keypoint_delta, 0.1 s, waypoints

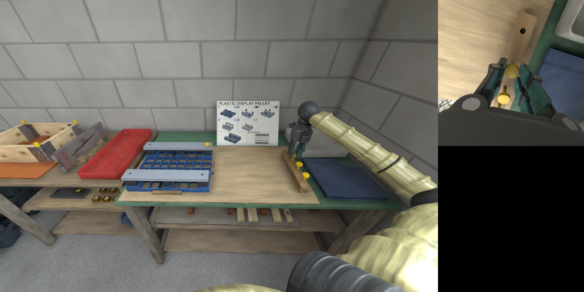R 393 508 658, 0 100 0, 100 0 -3, 27. Base. Head -31 35. Camera 628, -1 57 82, 100 1 0

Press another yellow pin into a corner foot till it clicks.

R500499500505500500492500500 B500500500 E505500
